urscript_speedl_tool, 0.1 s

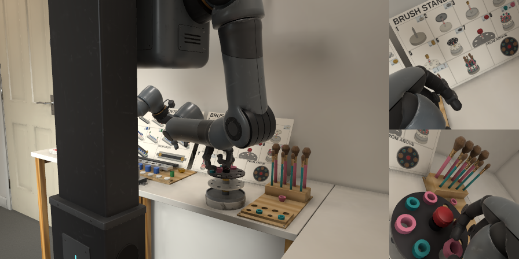R 90 321 1061, 4 100 1, 98 -4 19, 9, tips 17 28 107, 25 63 109, 6 44 66, -13 42 58. L -52 274 1247, 20 97 -16, -54 -2 -84, 20, tips 17 -21 123, 26 -71 124, 6 -44 75, -13 -40 67. Base. Camera 1250, 0 17 99, 100 -1 0

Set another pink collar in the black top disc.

speedl(in_tool([-0.006, -0.001, 0.049, 0.00, 0.00, 0.00]), a=5) # right
rq_move(255) # right
set_thumb([0.000, 0.000, 0.000]) # right
set_index([0.000, 0.000, 0.000]) # right
set_middle([0.000, 0.000, 0.000]) # right
set_ring([0.000, 0.000, 0.000]) # right
speedl(in_tool([0.000, 0.000, 0.000, 0.00, 0.00, 0.00]), a=5) # left
rq_move(201) # left
set_thumb([0.000, 0.000, 0.000]) # left
set_index([0.000, 0.000, 0.000]) # left
set_middle([0.000, 0.000, 0.000]) # left
set_ring([0.000, 0.000, 0.000]) # left
set_base([0.000, 0.000, 0.00])
